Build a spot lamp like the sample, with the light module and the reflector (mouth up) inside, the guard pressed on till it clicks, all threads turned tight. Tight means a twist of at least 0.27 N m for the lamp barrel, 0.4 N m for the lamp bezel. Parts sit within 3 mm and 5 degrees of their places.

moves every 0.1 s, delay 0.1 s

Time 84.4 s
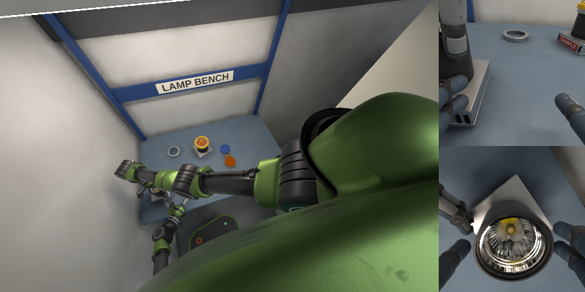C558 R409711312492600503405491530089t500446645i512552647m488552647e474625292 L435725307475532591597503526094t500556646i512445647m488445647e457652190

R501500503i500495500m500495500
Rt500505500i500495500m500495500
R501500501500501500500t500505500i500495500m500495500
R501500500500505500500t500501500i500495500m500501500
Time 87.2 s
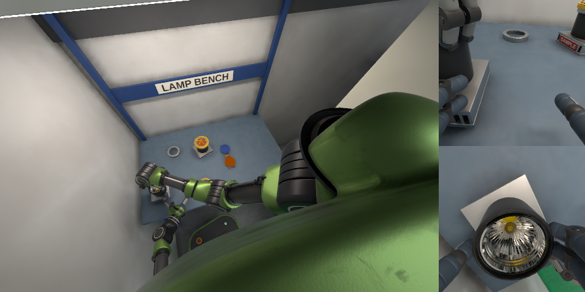C558 R408712313508600497599491487074t500455645i512546646m488546646e501647285 L435725307475532591597503526094t500556646i512445647m488444646e456652189

hold
Rt500518498i500485499m500484499
R500499498501499500500t500508500i500494500m500493500
R500499498501498500500t500499500i500501500m500501500 Lm500506502
R500499498501494500500t500498500i500502500m500502500
R500500498501478500500t500497500i500503500m500503500
R500500499501459500500t500496500i500503500m500504500
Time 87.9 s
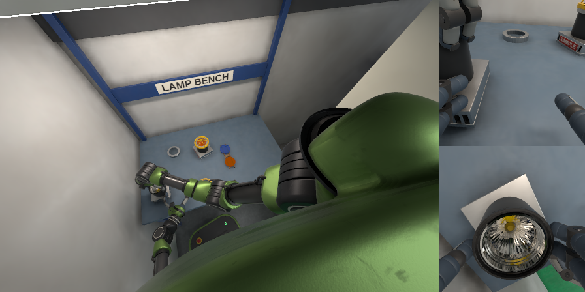C558 R408712313508600498599491490078t500453645i512548646m488548646e501647285 L435725307475532591597503526094t500556646i512445647m488445647e456652189

R500500500501445500500t500493500i500506500m500505500
R500500501501439500500i500504500m500503500
R500500500500438500500i500502500
R500500500500438500500t500499500 Lm500505500
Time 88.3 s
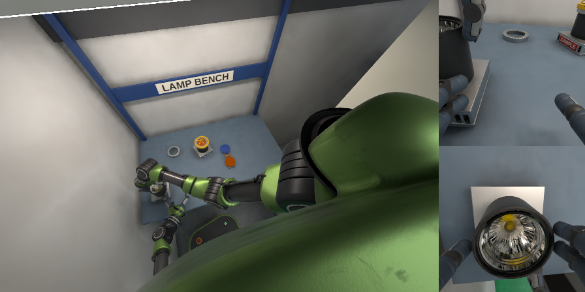C558 R408712313508600505586490551089t500447645i512553646m488553646e497644289 L435725307475532591597503525094t500556646i512445647m488445647e456652190

R500499499500439501500
R500499499500439501500
R501499499500439500500
R502500499500438499500
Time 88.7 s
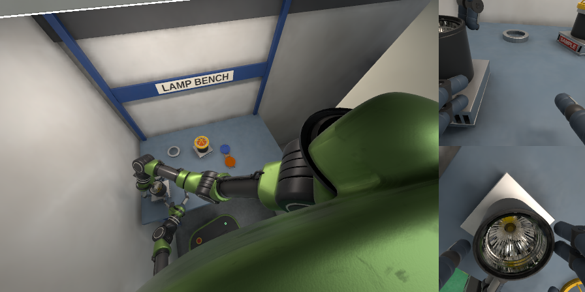C558 R408712313502600509529490595090t500446645i512553646m488552646e489638293 L435725307475532591597503525094t500556646i512445647m488445646e457652190

R502500499500439499500
R502499499499439499500
R502499500499439499500
R502499500500439499500
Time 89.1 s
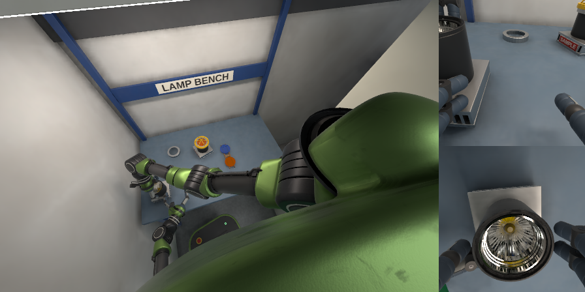C558 R408712312496600509457490590090t500446645i512553646m488552646e479629295 L435725307475532591597503525094t500556646i512445647m488445646e457652190

R502499500500439499500
R502499499500442500500
R502499500500459499500
hold
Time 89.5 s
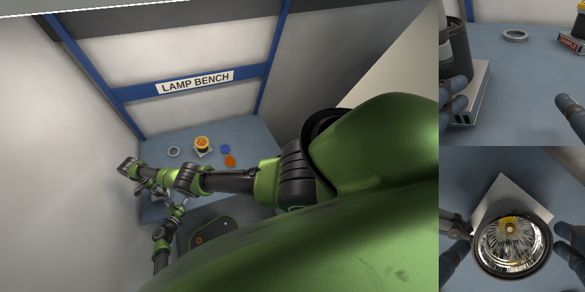C558 R409712313491600504409491540090t500446645i512553646m488552646e474625293 L435725307475532591597503525094t500556646i512445647m488445646e457652190

Lm500505502
R501500500500499500500
hold
hold
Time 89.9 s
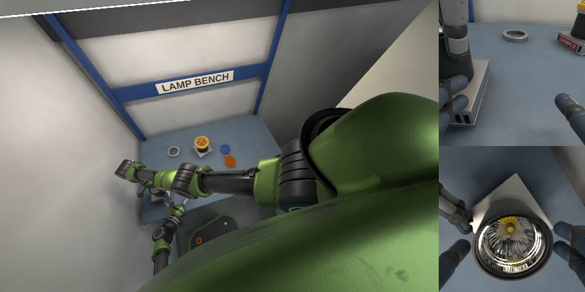C558 R409712312492600503405491529090t500446645i512553646m488552646e473624293 L435725307475532591597503526094t500556646i512445647m488445647e457652190

Rt500505500i500495500m500495500 Lm500505501
R501500501t500506500
Rt500506500i500495500m500495500
R501500501500501500500t500506500i500495500m500495500
R501500501t500506500i500495500m500495500 Lm500505500
